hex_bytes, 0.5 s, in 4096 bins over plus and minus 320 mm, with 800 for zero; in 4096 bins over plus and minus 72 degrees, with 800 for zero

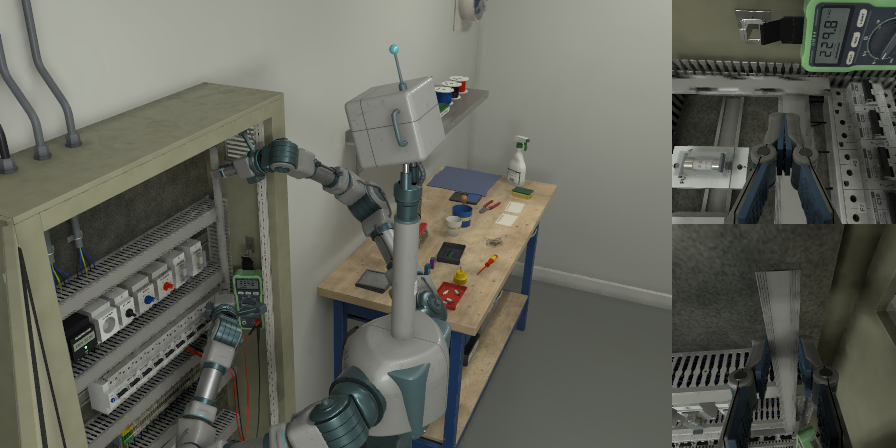R -307 666 1702, -81 37 46, 49 -2 87, 23. L -303 967 1611, -14 1 99, 0 100 -1, 0. Base. Camera 1427, 0 43 90, 100 1 0

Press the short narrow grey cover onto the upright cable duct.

7D98338167D3807786FFF8237F484C800800800FFE800800800
